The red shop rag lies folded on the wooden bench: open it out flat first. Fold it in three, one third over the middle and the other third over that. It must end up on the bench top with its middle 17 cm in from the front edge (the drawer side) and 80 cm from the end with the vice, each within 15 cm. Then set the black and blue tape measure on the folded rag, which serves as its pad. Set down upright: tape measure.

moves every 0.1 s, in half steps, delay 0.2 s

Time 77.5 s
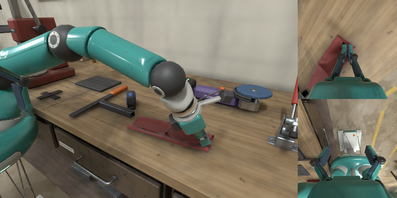C525 R443537301500600500444500417096e371482297 L538580346549584525507525403002e449519368

hold
hold
L501496492
L505496485500500500513
L504498486
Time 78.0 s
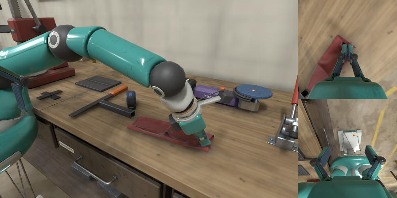C525 R442537301500600500444500417096e371482297 L538580346549584525507525403002e449519368

hold
hold
hold
hold
L499492497500500500508
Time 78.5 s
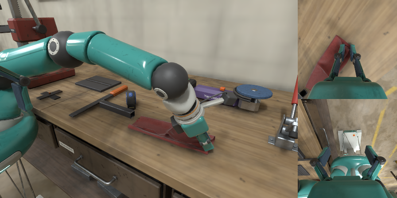C525 R442537301500600500444500417096e371482297 L539580344548584525507525403015e449522365

L496472481497502501500
L493448466496504505510
L489434480494514513500
L484436506492522518504
L475454526491518516500
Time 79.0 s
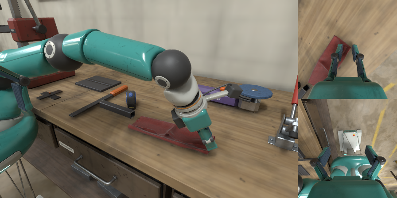C525 R442537301500600500444500417096e371482297 L538573339547586521503523403030e448524362

L466480533493512510500
L461492533494510508500
L459494532494510508500
L447496546495512511500
L429496561494516515503
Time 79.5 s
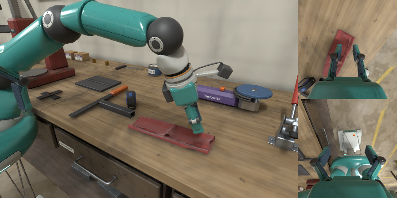C525 R442537301500600500444500417096e371482297 L530565346538592509486515402032e445508373

L420494567490518517500
L417494568490518517504
L419496569492518518500
L422498566492518518500
L447498545494512513500
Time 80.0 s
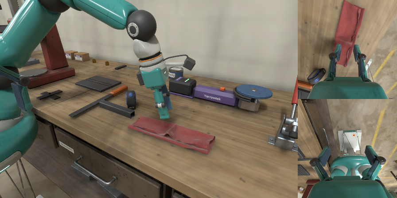C525 R442537301500600500444500417096e371482297 L511564363527596497470505405036e435489393

L479498517
L497500501501502503500
hold
L499496502500500500504
L492494514502512501500
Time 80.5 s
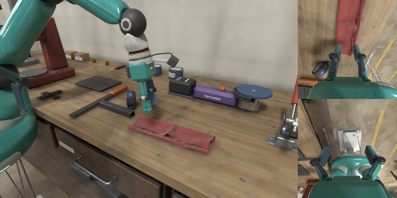C525 R443537301500600500444500417096e371482297 L502565370519598492463500407036e428483401

L485492528505526504508
L482490536505530504500
L484488537505532504506
L481490538507534505500
L481490538505532502504
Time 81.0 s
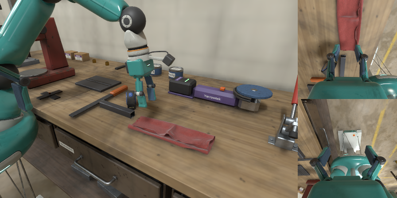C525 R442537301500600500444500417096e371482297 L499563376516598492446501416046e426482404

L481490538505532504500
L481490538507532505505
L484490537505532504500
L482490536505534504505
L482490536507534503500
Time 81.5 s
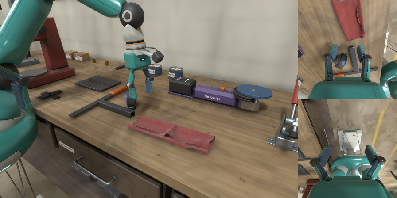C525 R442537301500600500444500417096e371482297 L494561387509599493422503437058e423480408

L483490538507532503504
L483490538505532504500
L481490538505532504505
L480492539507532505500
L479494543507532505500
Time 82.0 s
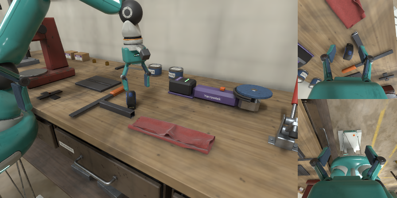C525 R442537301500600500444500417096e371482297 L489559397504600496406502465067e420479411

L475510552505526504500
L471526561504518502500
L480522546502510501500
hold
L500498500
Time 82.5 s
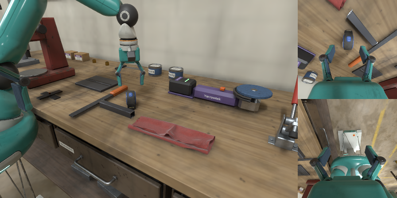C525 R442537301500600500444500417096e371482297 L483562411500600500401500488071e416478415

hold
L499500502
L499526502
L499560497500502500500
L501568498
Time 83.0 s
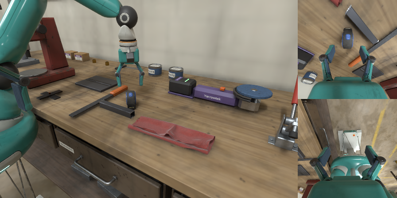C525 R442537301500600500444500417096e371482297 L483563412500600500401500489071e416478416

L500556500
L498532499
hold
hold
L499496502500500500460
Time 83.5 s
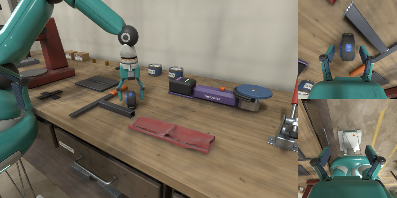C525 R442537301500600500444500417096e371482297 L483578411500600500401500490071e422482417

L499498502500500500460
L500498500500500500460
L498498499500500500460
L498496499500500500460
L499496502500500500460
L499498502500500500468
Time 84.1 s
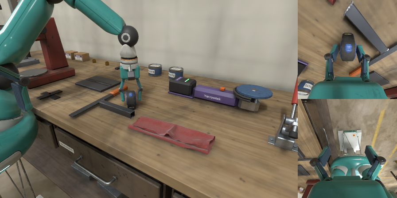C525 R442537301500600500444500417096e371482297 L483578411500600500401500490046e422482417

hold
hold
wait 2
L505460493500494500500
L513426482500488500500
L520434465501478498500
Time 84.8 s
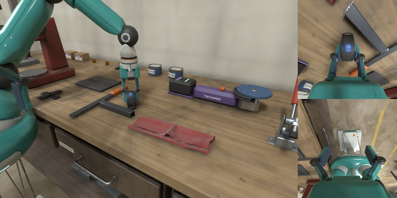C525 R442537301500600500444500417096e371482297 L483578411500600500401500490032e422482417

L527466453501470498500
L533488449500466500500
L535494450498466499500
L531494450498466499500
L529494449500466500500
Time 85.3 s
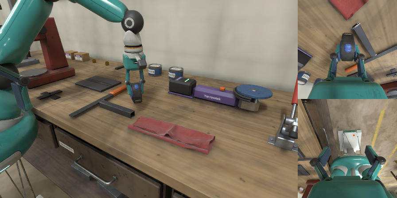C525 R443537301500600500444500417096e371482297 L489566401500600501405500467032e423481412

L532496448500466500500
L533496449500466500500
L533496449498466499500
L531496450499468497500
L531494450501468498500
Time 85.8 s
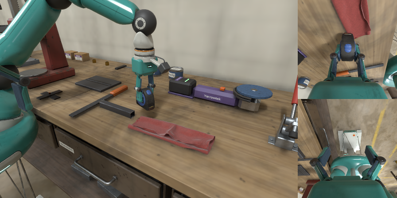C525 R443537301500600500444500417096e371482297 L498566387499600500421500438032e432487404

L532496448500466500500
L532502448500466500500
L529510454498468499500
L519532467498478499500
L509552484500488500500
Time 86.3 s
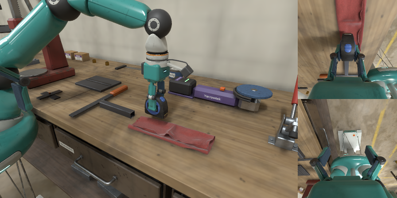C525 R443537301500600500444500417096e371482297 L508566373500600501445500416032e440495395

L503542497
L500520500
L497504501
hold
hold
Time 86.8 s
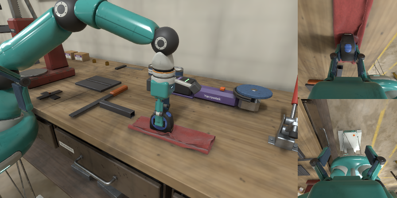C525 R443537301500600500444500417096e371482297 L511577368499600500455500411032e445502391

hold
L497496501500500500532
hold
hold
hold
hold
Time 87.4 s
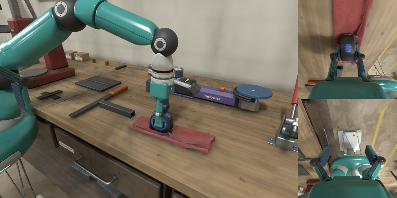C525 R442537301500600500444500417096e371482297 L511577368500600500455500411033e445502391

hold
hold
hold
L500474500
L500430500
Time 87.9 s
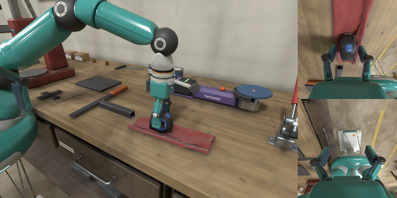C525 R442537301500600500444500417096e371482297 L511577368499600500455500411064e445502391

L494398504
L482392512
L469398521
L456406531
L447410536500500500500
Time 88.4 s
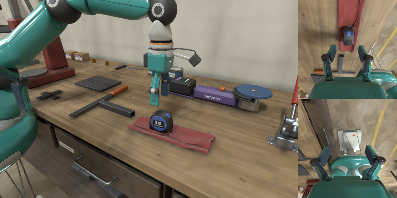C525 R442537301500600500444500417096e371482297 L508555369500600500455500411064e441496391

L445412535
L457432527
L481468513
L497494503
hold
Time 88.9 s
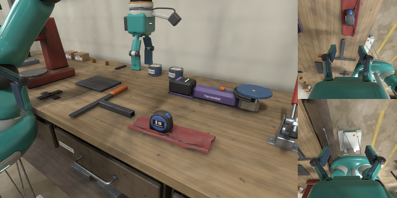C525 R442537301500600500444500417096e371482297 L496534378501600500455500411064e428483399

hold
hold
hold
hold
hold
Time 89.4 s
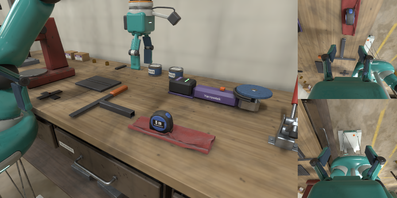C525 R442537301500600500444500417096e371482297 L496534378500600500455500411064e428482399

hold
hold
hold
hold
hold
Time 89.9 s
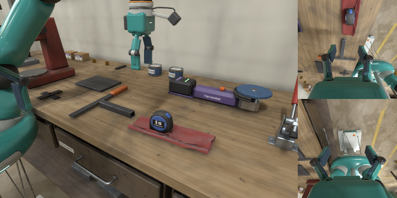C525 R442537301500600500444500417096e371482297 L496534378500600500455500411064e428482399

hold
hold
hold
hold
hold
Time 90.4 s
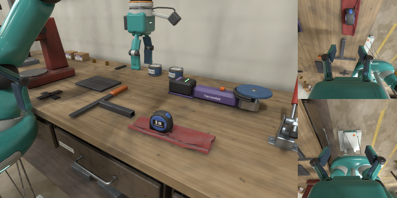C525 R442537301500600500444500417096e371482297 L496534378500600500455500411064e428482399

done
